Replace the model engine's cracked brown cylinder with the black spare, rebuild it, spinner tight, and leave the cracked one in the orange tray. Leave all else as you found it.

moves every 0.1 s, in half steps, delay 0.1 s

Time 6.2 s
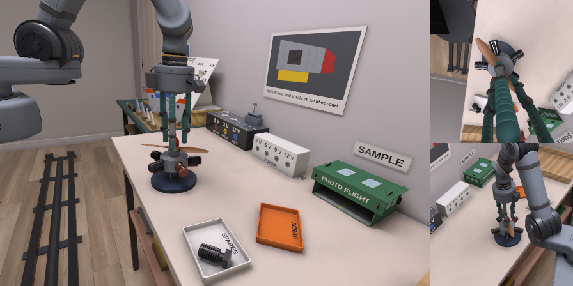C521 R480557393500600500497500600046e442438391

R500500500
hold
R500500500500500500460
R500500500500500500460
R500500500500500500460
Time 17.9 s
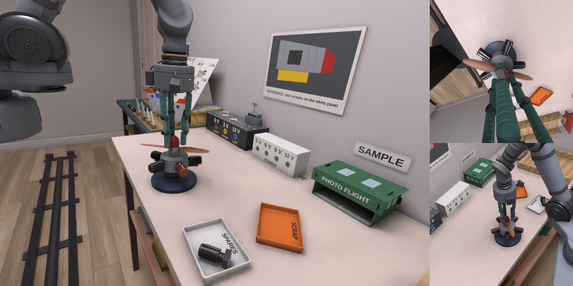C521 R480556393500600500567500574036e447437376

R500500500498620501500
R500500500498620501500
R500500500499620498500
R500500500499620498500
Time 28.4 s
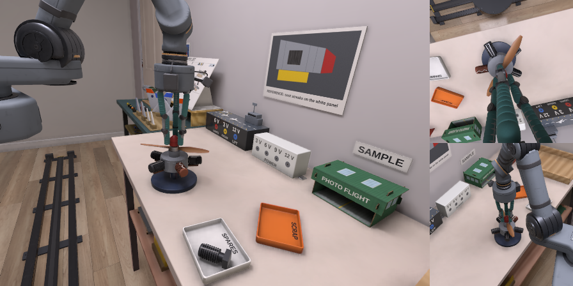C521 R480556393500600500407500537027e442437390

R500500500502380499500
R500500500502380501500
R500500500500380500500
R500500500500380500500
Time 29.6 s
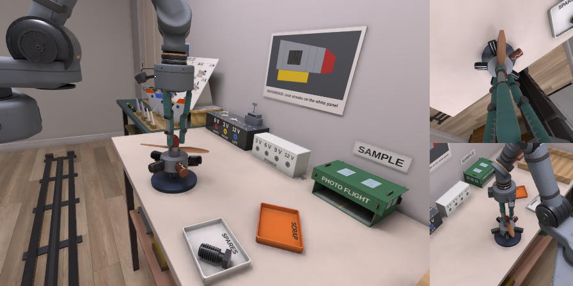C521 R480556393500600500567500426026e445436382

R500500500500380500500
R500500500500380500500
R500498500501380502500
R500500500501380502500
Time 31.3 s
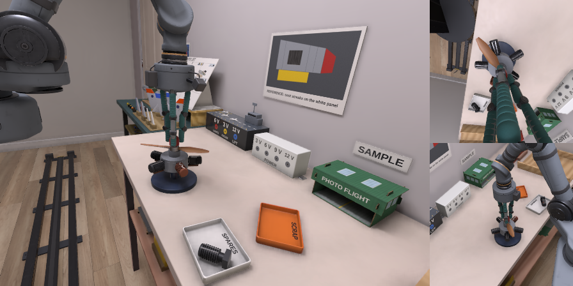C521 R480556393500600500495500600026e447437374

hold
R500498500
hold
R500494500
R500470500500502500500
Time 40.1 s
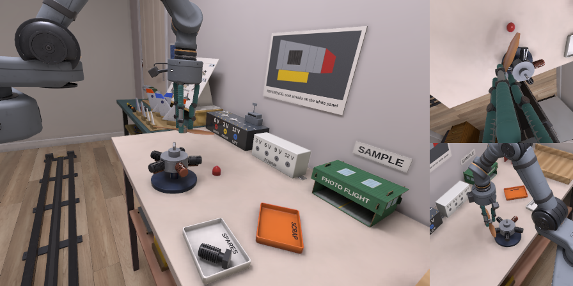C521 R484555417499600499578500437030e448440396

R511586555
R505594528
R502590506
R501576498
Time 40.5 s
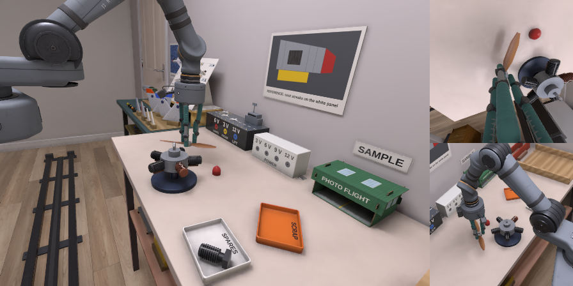C521 R486573429499600499578500437030e457452410

R501554498
R500534500
R500516500
hold
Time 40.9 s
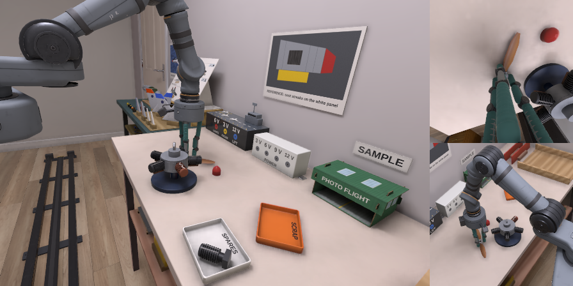C521 R486586429500600500578500437030e463460413

R499502498
hold
hold
R499502498500500500522
hold
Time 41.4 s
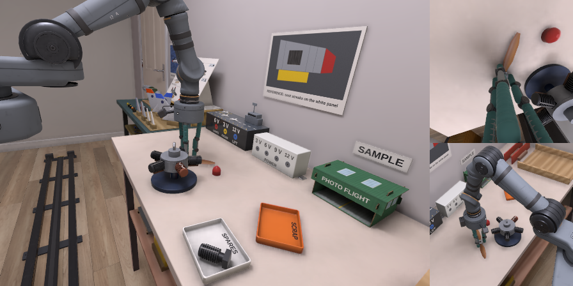C521 R486586429500600500578500437030e463460414

hold
hold
hold
hold
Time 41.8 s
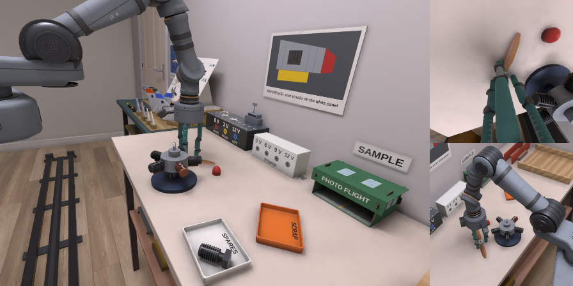C521 R486587429500600500578500437051e463460414

R500488500
R501464502
R500434500500508500500
R500408500500518500500
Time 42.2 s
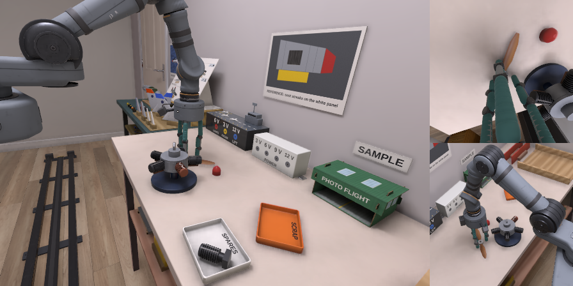C521 R486583429500600500578500437053e462458412

R499402496501526502500
R498410492499534502500
R494424471498540501500
R489436437498542501500
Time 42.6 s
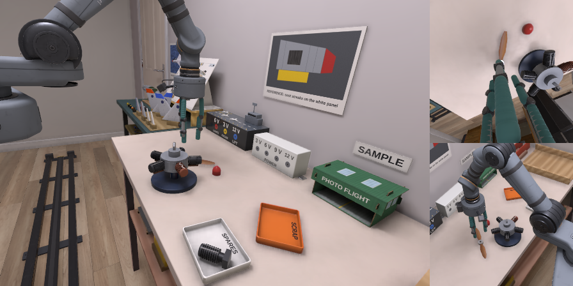C521 R486563428500600501565500424053e453446406

R485450409500542500500
R484462395501540502500
R482474395499538502500
R483484399499538502500
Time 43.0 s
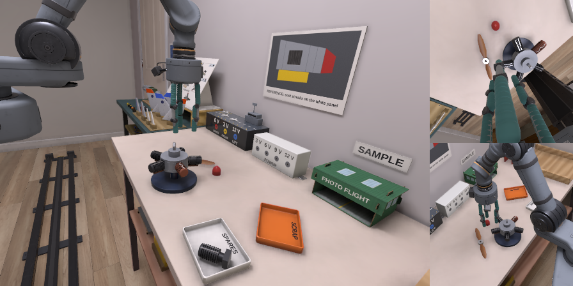C521 R483552411501600501539501408053e444437392

R486502419498532501500
R491522451498520501500
R497526480
R499514496499502502500
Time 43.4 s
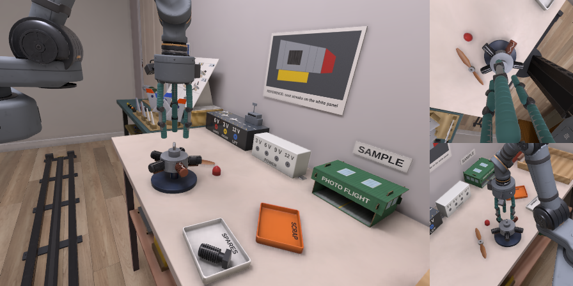C521 R480552394501600501517501402053e441435383

R499502498
hold
hold
R500528500500500500494
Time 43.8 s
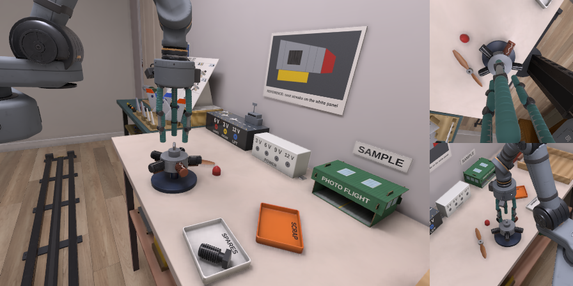C521 R480554393500600501516501401053e443435383

R500552500
R500554500
R500538500
R498520499499500498500
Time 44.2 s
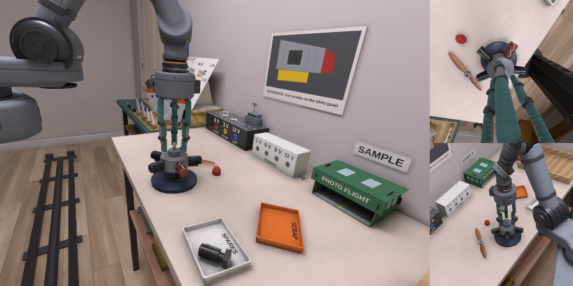C521 R480562393499600500516501401047e450438385

hold
hold
hold
R501500502500500500460
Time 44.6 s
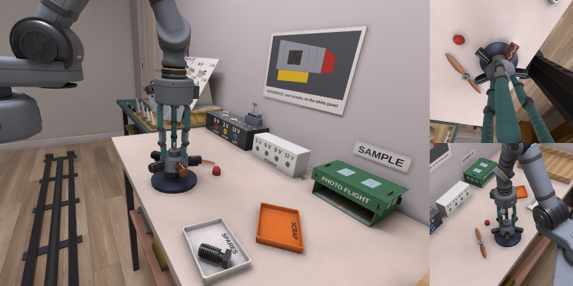C521 R480564393500600500516500401047e451439385

R501500502500500500460
R500500500500500500460
R500500500500500500460
hold
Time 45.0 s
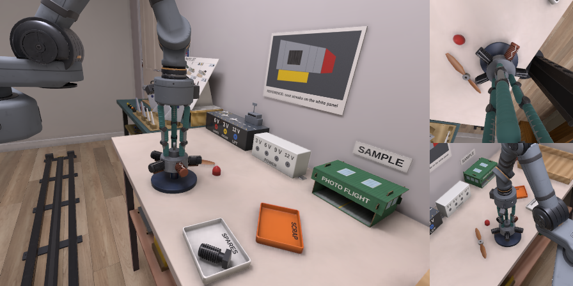C521 R480564393500600500516500401034e451439385

hold
hold
hold
R500496500
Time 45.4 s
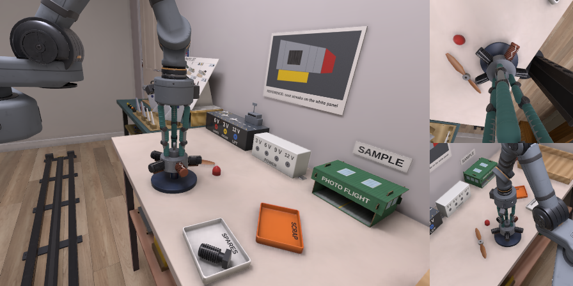C521 R480564393500600500516500401032e451439385

R500474500
R500452500
R499442498
R499440498
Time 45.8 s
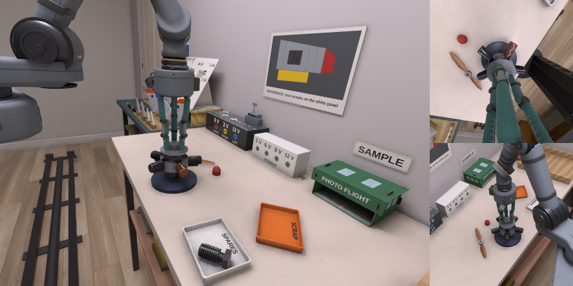C521 R480558393500600500516500401032e447437384

R502438499
R507442496
R528466482
R554498469
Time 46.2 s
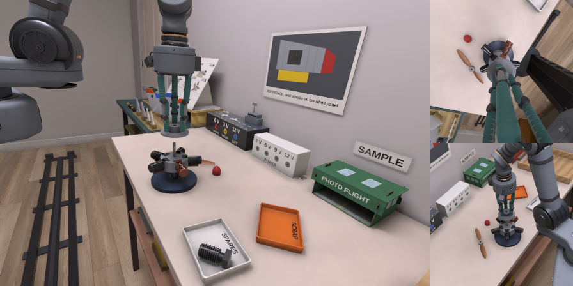C521 R481545392501600500516500401032e437433381

R575524457
R586540450
R583550448
R580558451
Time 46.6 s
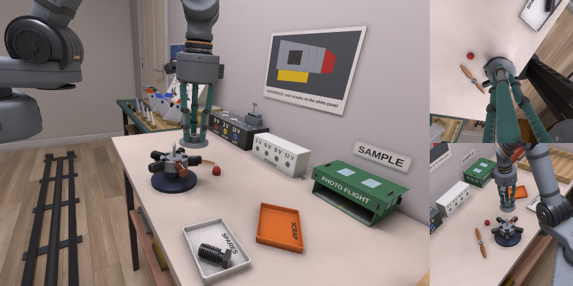C521 R497551383499600500516500401032e450438377

R573568457
R561580465
R537592477
R514596490
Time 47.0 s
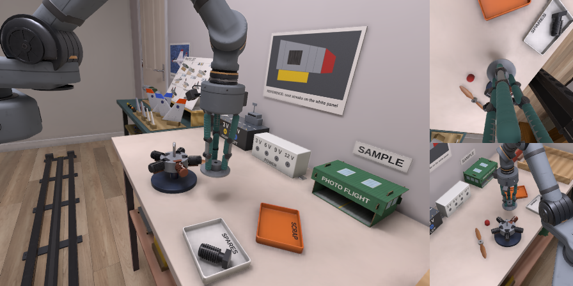C521 R511566374499600500516500401032e468449372

R502584499
R501566502
R500542500
R500524500
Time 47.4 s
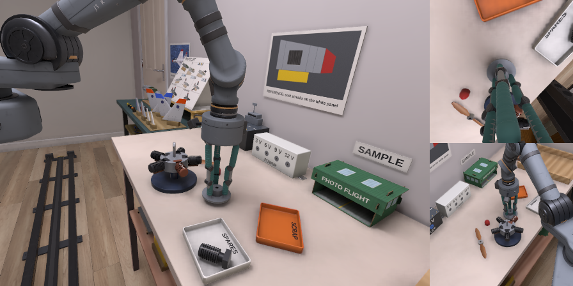C521 R512583374500600500516500401032e477460372

R498510501
hold
hold
hold
R500500500
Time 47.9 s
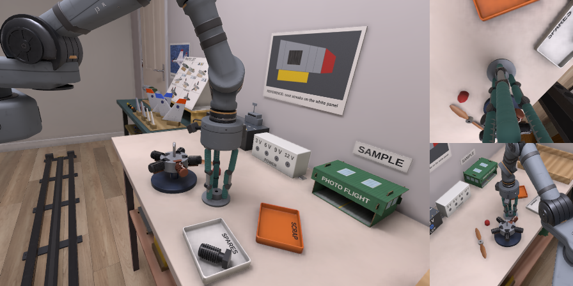C521 R512585374500600500516500401032e479462372

hold
hold
hold
R500500500500500500514
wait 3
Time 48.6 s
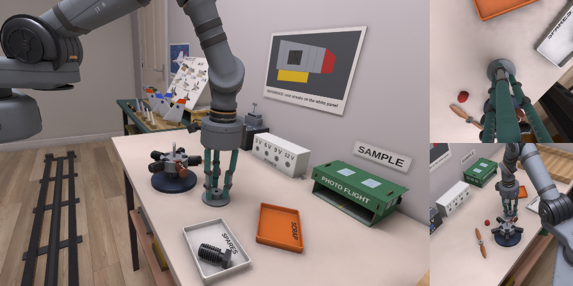C521 R512585374500600500516500401039e479462372

hold
hold
R500494500
R500476500
R500454500500504500500
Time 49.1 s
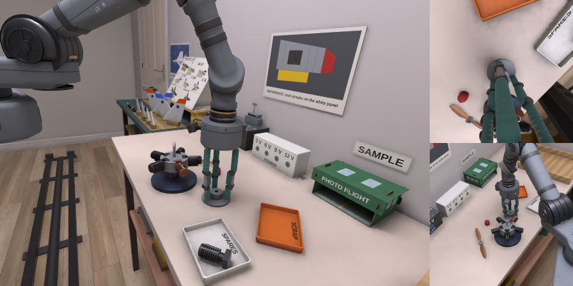C521 R512584374500600500516500401046e478462372

R498430501500512500500
R488416503500524500500
R471414506501540502500
R449424510501552502500
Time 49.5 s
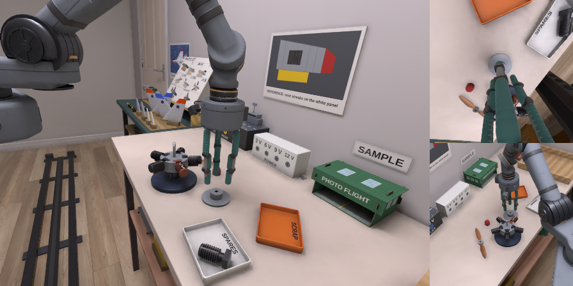C521 R511570374501600500507500400046e471452372

R429442513499556502500
R417464516499556502500
R415490515499552502500
R428514511499544502500
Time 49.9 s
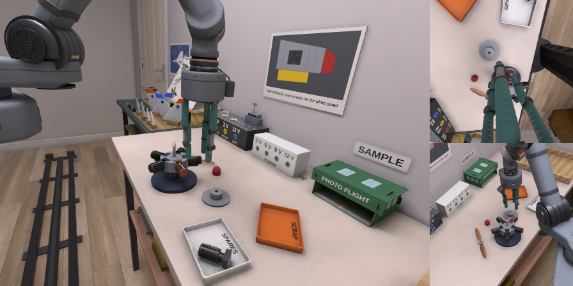C521 R497557376501600500468501405046e456441375

R458534507501528502500
R485536504501514502500
R496522501
hold
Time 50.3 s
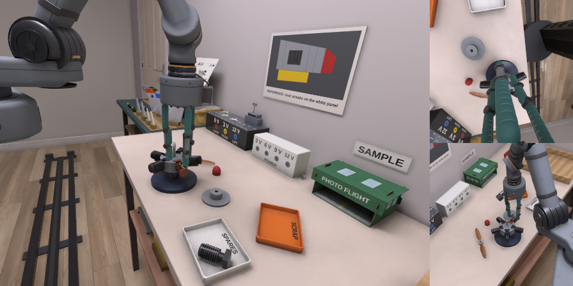C521 R487563378500600500447501415046e454440377

R500500500500500500500
hold
R502508499500502500500
R500526500500508500500
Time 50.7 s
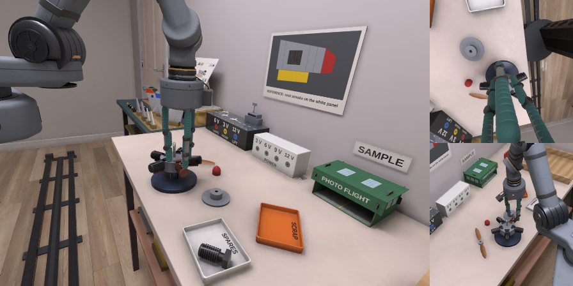C521 R487564378500600500447500415046e454441377

R501538502500510500500
R501536502
R500524500
hold
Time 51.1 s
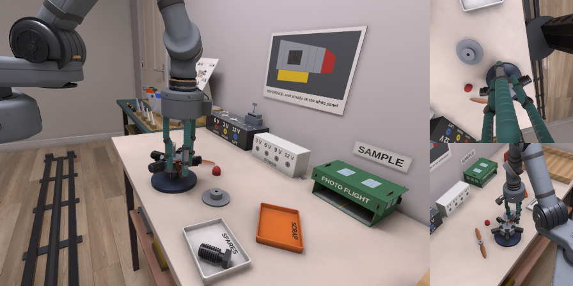C521 R487570379500600500443500418046e460444378

R500502500
hold
hold
R500500500500500500460
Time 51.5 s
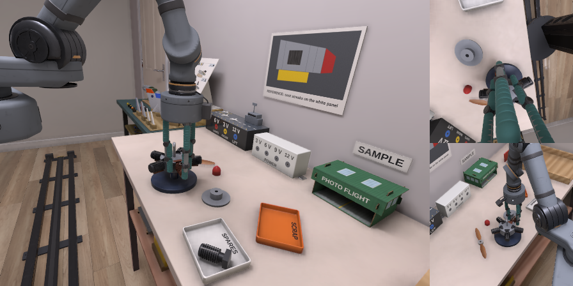C521 R487572379500600500443500418046e461445378

R500500500500500500460
R500500500500500500460
R500500500500500500461
hold
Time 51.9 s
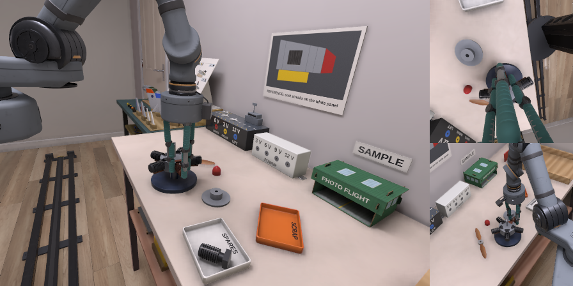C521 R487572379500600500443500418032e461445378

hold
hold
hold
R499492498
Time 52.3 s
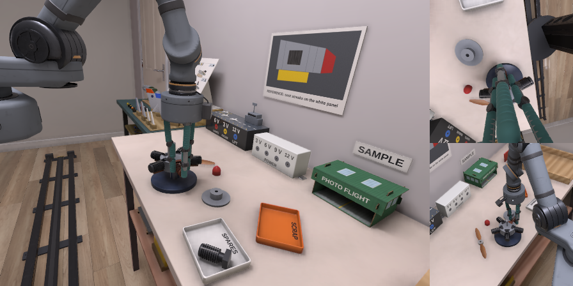C521 R487572379500600500443500418031e461445378

R499474498
R499456498
R500442500
R504442499500504500500
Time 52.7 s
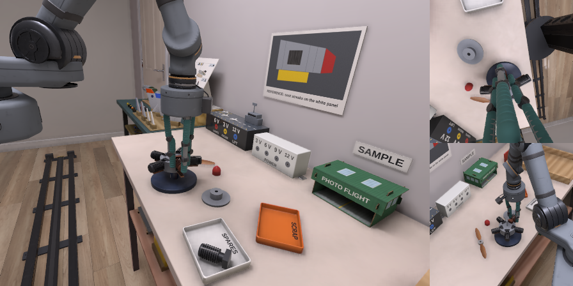C521 R487566378500600501443501418030e456442377

R511454495498514501500
R527472486499528502500
R555492473500538500500
R576510460500544500500
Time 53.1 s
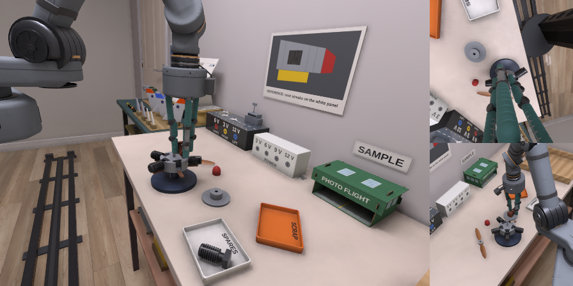C521 R490556377500600500434500425030e451438377

R587520453500548500500
R591522452499548498500
R591524452499548496500
R591526452499548496500
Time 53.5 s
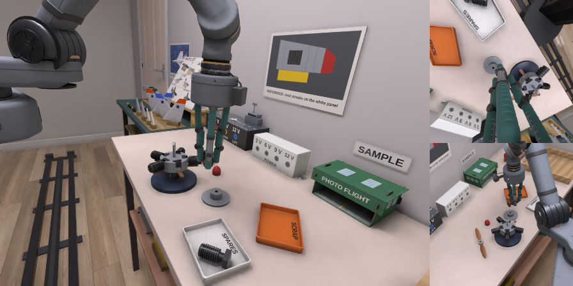C521 R507560368499600500413499451030e464447371

R591530452499548498500
R593532454499548498500
R591532454499548496500
R587534455499546496500
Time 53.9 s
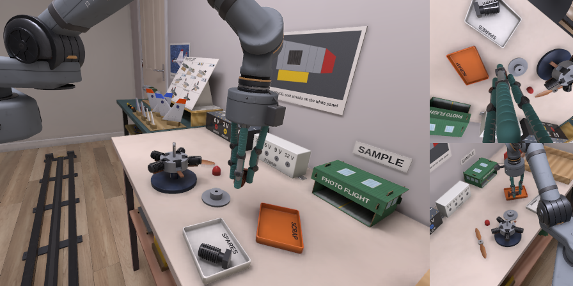C521 R526566357498600500401498486030e478461364

R582536459499542496500
R569538464499536496500
R544538478501524496500
R523532492501512498500
